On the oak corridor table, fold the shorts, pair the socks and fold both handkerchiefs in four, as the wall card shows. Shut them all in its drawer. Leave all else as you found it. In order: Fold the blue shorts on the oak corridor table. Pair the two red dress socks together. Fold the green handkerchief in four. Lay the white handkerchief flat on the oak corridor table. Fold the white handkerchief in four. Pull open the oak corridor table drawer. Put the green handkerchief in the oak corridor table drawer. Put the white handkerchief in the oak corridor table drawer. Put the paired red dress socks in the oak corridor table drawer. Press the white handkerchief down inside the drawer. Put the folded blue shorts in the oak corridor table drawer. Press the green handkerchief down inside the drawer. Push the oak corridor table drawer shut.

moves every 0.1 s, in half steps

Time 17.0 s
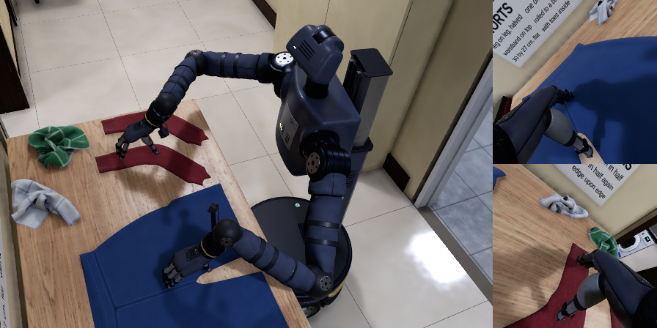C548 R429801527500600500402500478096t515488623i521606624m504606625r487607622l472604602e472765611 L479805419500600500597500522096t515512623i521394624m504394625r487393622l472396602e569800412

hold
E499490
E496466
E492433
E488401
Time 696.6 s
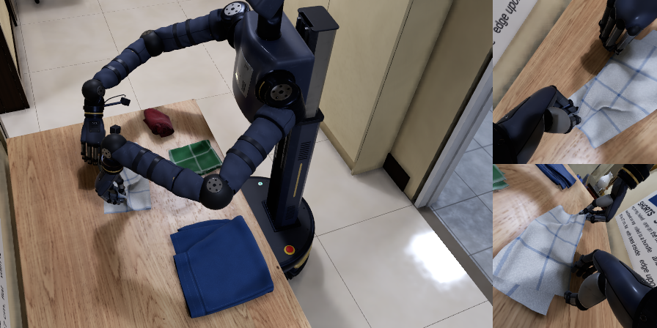C548 R395804526486599493524497403039t515520624i521574625m504573625r488574621l472576609e431754620 L423796481543590506589457513000t514456624i523449626m503452626r488453622l472451609e496745445

R501504496500488500500
R501500498500494500500
R500500500
hold
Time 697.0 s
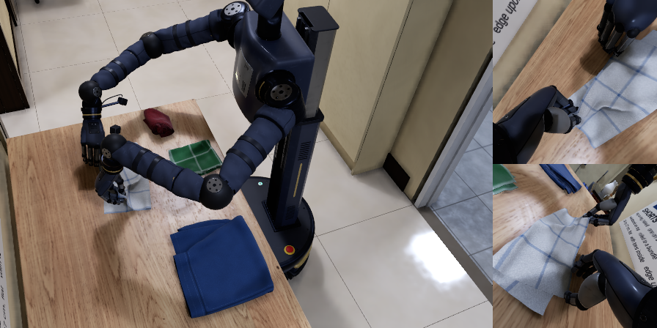C548 R395805525486599492530497405039t515520624i521574625m504573625r488574621l472576609e432754619 L423796481543590506589457513000t514456624i523449626m503452626r488453622l472451609e496745445

hold
R498502499
R496506499
R497512497
R499514497
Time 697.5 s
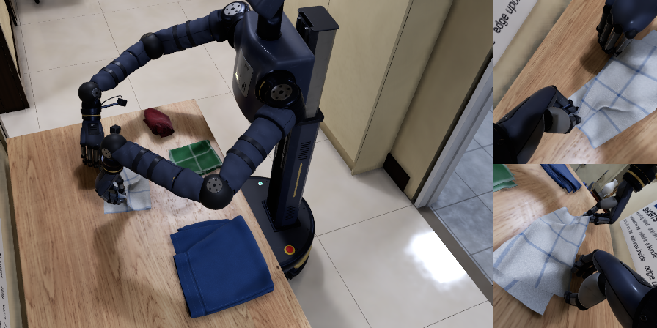C548 R394806525486599492530497405039t515520624i521574625m504573625r488574621l472576609e432755618 L423796481543590506589457513000t514456624i523449626m503452626r488453622l472451609e496745445

R498512499
R500510500
R500508500
R500506500
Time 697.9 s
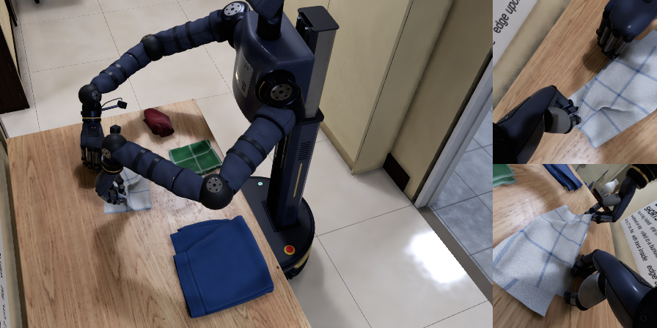C548 R394808525486599492530497405039t515520624i521574625m504573625r488574621l472576609e432756617 L423796481543590506589457513000t514456624i523449626m503452626r488453622l472451609e496745445

hold
hold
R500506500t500505500i500496500m500495500r500495500l500494500
R501506498
Ri500496500m500495500r500495500l500495500
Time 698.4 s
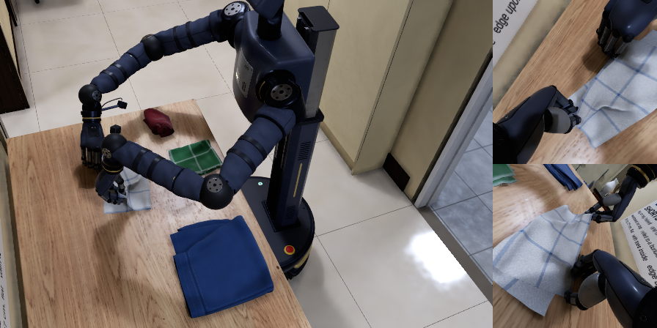C548 R394808525486599493530497405034t514521624i521571625m504569625r488571621l472571609e432756617 L423796481543590506589457513000t514456624i523449626m503452626r488453622l472451609e496745445

R501506496t501504500i500496500m500495500r500495500l500495500
R503506497t501504500i500496500m500495500r500495500l500495500
R503506497t501505500i500496500m500495500r500495500l500495500
R503506497t501505500i500496500m500495500r500495500l500495500
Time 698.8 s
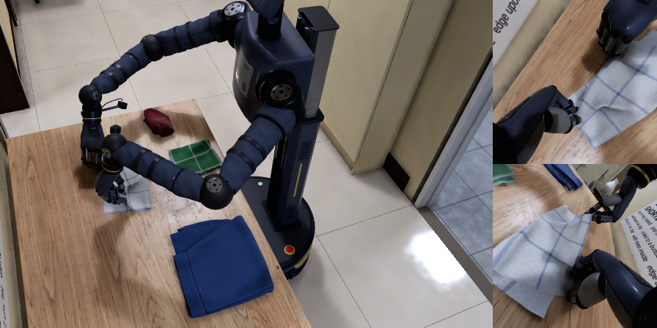C548 R394808524485599493530497405027t514523624i521566625m504564625r488565621l472566609e432756617 L423796481543590506589457513000t514456624i523449626m503452626r488453622l472451609e496745445

R501506496t501506500i500496500m500495500r500495500l500495500
R501506496t501506500i500496500m500495500r500495500l500495500
R501506496t501507500i500496500m500495500r500495500l500495500
R503508497t501507500i500496500m500495500r500495500l500495500
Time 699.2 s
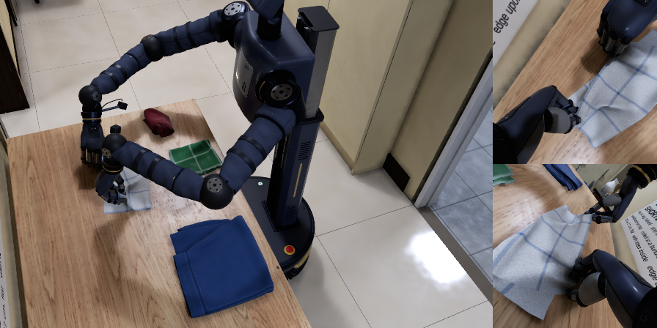C548 R395808523485599493530497405018t514527625i521562625m504557625r488559622l472559609e432756616 L423796481543590506589457513000t514456624i523449626m503452626r488453622l472451609e496745445

R503508497t501507500i500495500m500495500r500495500l501495500
R503508497t501508500i500495500m500495500r500495500l501495500
Rt502509499i500495500m500495500r500495500l500495500
Rt502509499i500494500m500494500r500495500l500495500
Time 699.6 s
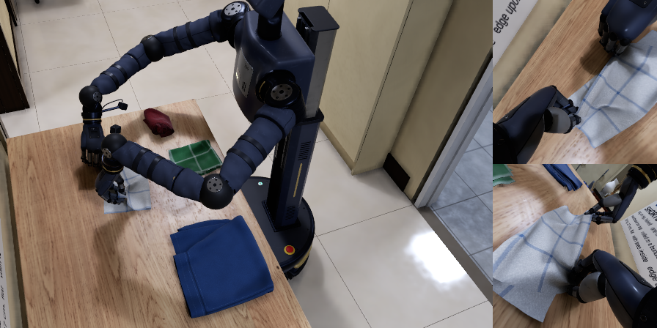C548 R395808523485599492530497405006t513533625i521557626m504551626r488552622l472553609e432756616 L423796481543590506589457513000t514456624i523449626m503452626r488453622l472451609e496745445

Rt502508500i500494500r500495500l500496500
Rt501506500i500494500
Rt500507499i500493498
Rt500508499
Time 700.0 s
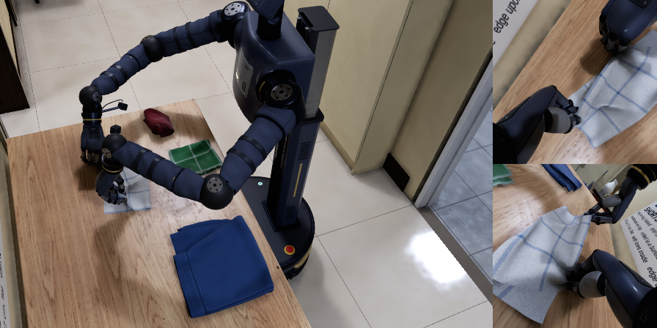C548 R395808523486599492530496405000t515539625i522552626m503549627r488548622l472549609e432756616 L423796481543590506589457513000t514456624i523449626m503452626r488453622l472451609e496745445

R499508502t502515495i499491497m501495497
Rt503527488i498485494m501491495
Rt505537481i497480491m501489494
hold
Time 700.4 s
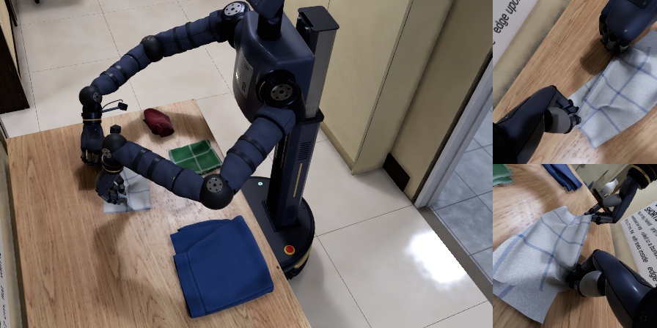C548 R395808523486599492530497405000t513546623i525548625m503546625r488547622l472549609e432756616 L423796481543590506589457513000t514456624i523449626m503452626r488453622l472451609e496745445

Rt506529485i494483492
hold
Rt507527485
hold
R501500503
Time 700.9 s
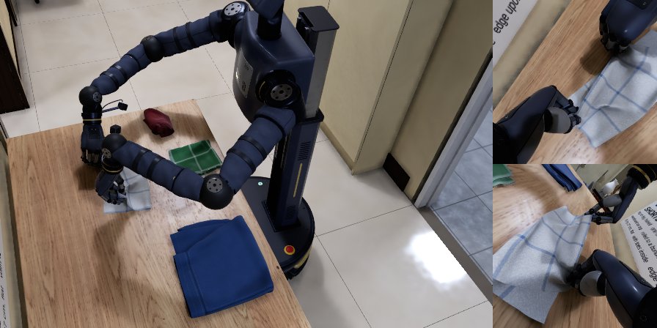C548 R395808523486599492530497405000t512548623i522549625m502547625r488547622l472549609e432756616 L423796481543590506589457513000t514456624i523449626m503452626r488453622l472451609e496745445

R503494503 L499500502
R505484504
R507478503t506525487i497483492e494484510 L499498504500502500500
R509476504499500497500t505517492i497487494m502494496 L499498504
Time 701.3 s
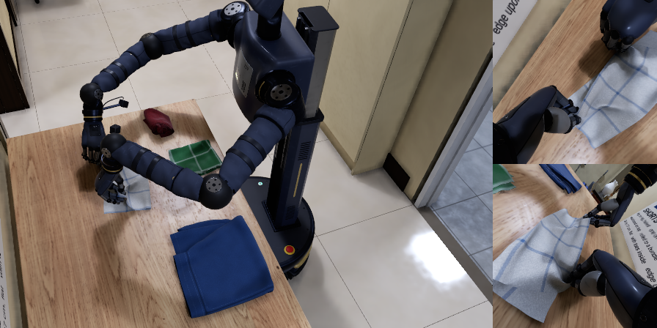C548 R396805523486599492530497405000t512548623i521550625m502547626r488547622l472549609e432754617 L423796481543590506589457512000t514456624i523449626m503452626r488453622l472451609e496745445

R510478506t504511496i498491496m502495498 L499500504
R512480509497500497500
R512482509498500495500 L501500503
R513484510498500495500 L501500503500502500500
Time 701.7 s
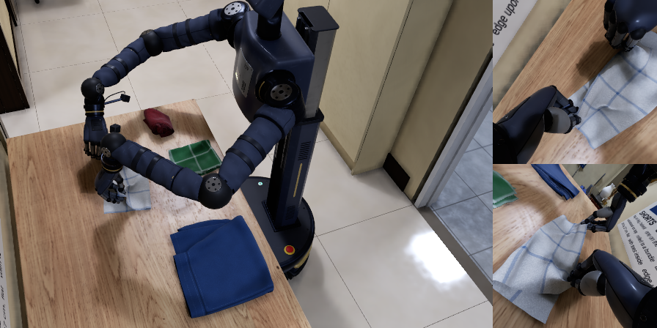C548 R399801525489599491530494405000t512548623i522550626m503548626r488547622l472549609e431753621 L422796482543590506589457512000t514456624i523449626m503452626r488453622l472451609e496745446

R512486507
R510490506499500497500 L499500502
R507494505
R503496503
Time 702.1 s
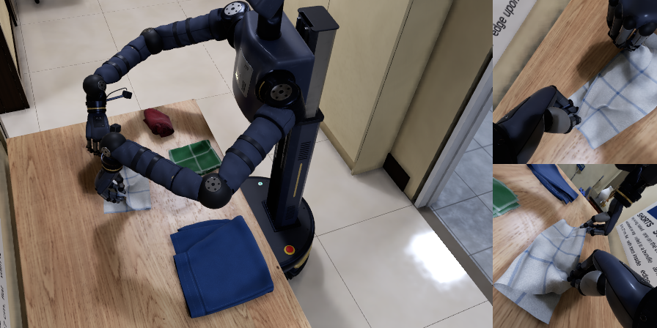C548 R401799526490599490530493405000t512548623i522550626m503548626r488547622l472549609e431753623 L422796482543590506589457512000t514456624i523449626m503452626r488453622l472451609e495745446

hold
hold
hold
R509492506501502498500 L501494503
R517484511501504496500 L503486503499500502500
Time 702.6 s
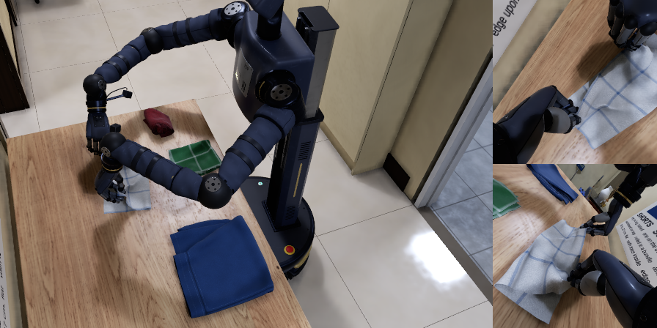C548 R401798527491599490529493405000t512548623i522550626m503548626r488547622l472549609e431753624 L422796482543590506589456512000t514456624i523449626m503452626r488453622l472451609e495745446

R524476516500504496500 L505480504499500504500
R530472516500504496500 L507478505498500506500
R532470517502506494500 L510478508500500506500
R532470517502506494500 L512480507500500504500
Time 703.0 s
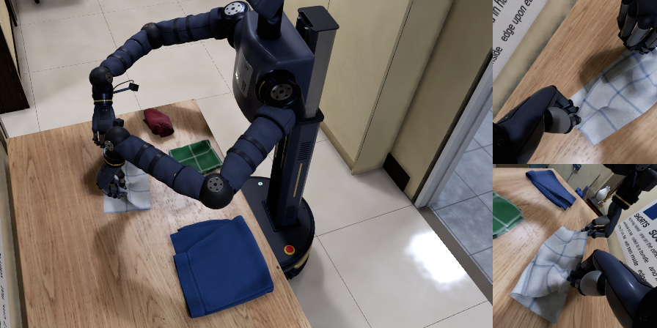C548 R407792530494599491525493403000t512548623i522550626m503548626r488547622l472549609e431751630 L424791483540592505591460512000t514456624i523449626m503452626r488453622l472451609e497744444

R533470515502504494500 L515480506500500504500
R533470515500504494500 L515478506500500506500
R535470514501504492500 L519478507500500506500
R532472512504504491500 L520482508498500506500
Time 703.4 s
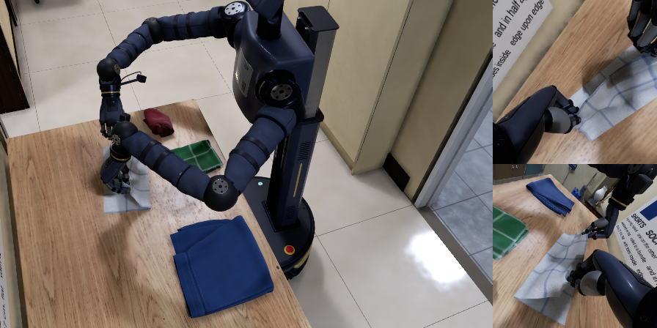C548 R415786533498600492522493403000t512548623i522550626m503548626r488547622l472549609e432749635 L427787485536593505593464512000t514456624i523449626m503452626r488453622l472451609e500743442

R513488505502502494500e496486505 L507496503500500500500
R487510499500502500500e498496499 L489512496502500494500
R470528495499500504500 L473526492501500492500
R461536491498500506500 L466532493501500492500
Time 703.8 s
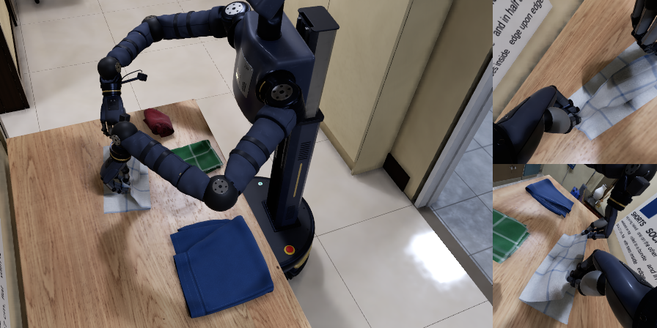C548 R414787533498600493520493402000t512548623i522550626m503548626r488547622l472549609e431748635 L426788484538592505592462512000t514456624i523449626m503452626r488453622l472451609e498743443

R465538491498500506500 L469534492501500492500
R471536491499500508500 L476532495500500494500
R476534495499500508500 L483528495500500496500
R482532497498500506500 L486524497
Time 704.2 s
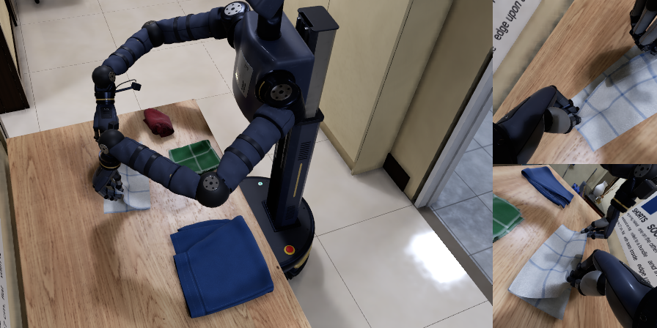C548 R407795532494599492521493402000t512548623i522550626m503548626r488547622l472549609e432751632 L420795483543590506589457512000t514456624i523449626m503452626r488453622l472451609e494746447

R488524497499500504500 L490518498501500498500
R492516499500500504500 L494512500
L496506499
R500502500 L500502500
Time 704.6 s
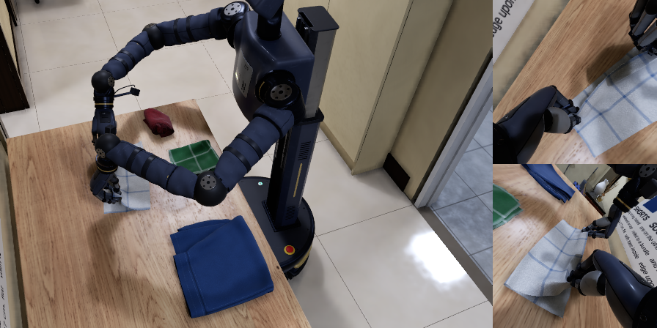C548 R405799531491599491521493402000t512548623i522550626m503548626r488547622l472549609e432753631 L419798483544590506589456511000t514456624i523449626m503452626r488453622l472451609e492747449

hold
hold
R500504500 L498502499
R498508499 L496506499
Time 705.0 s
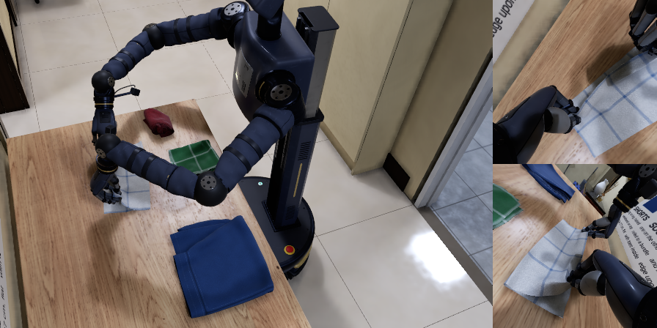C548 R405799531491599491521493402000t512548623i522550626m503548626r488547622l472549609e432753631 L419798483544590506589456512000t514456624i523449626m503452626r488453622l472451609e492747449

R498512499 L496510500
R496512500 L494512500
R496514500502500501500 L494512500
R496512500 L494512498
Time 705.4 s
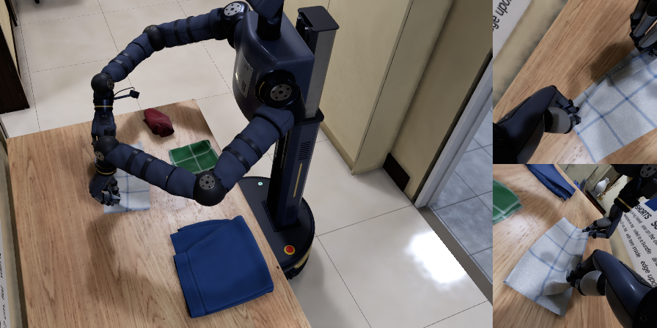C548 R404802531491599492521494402000t512548623i522550626m503548626r488547622l472549609e433754630 L417801483544590506589456511000t514456624i523449626m503452626r488453622l472451609e492748450

R497512501 L494512498
R497510501 L496510499
R498508499 L497506501
L497504501
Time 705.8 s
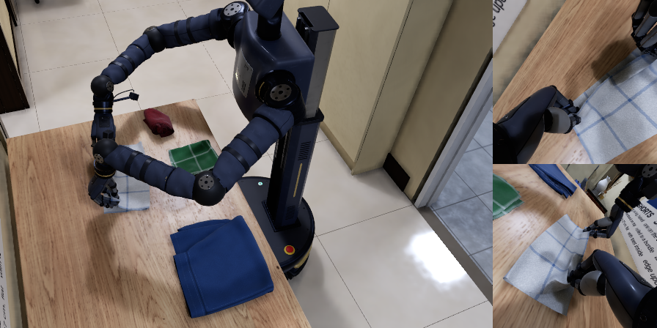C548 R403804531491599492521494402000t512548623i522550626m503548626r488547622l472549609e433755630 L416803482544590506589456512000t514456624i523449626m503452626r488453622l472451609e491749450

R500502500 L498502499
hold
hold
hold
R503494499504502500500 L504498501
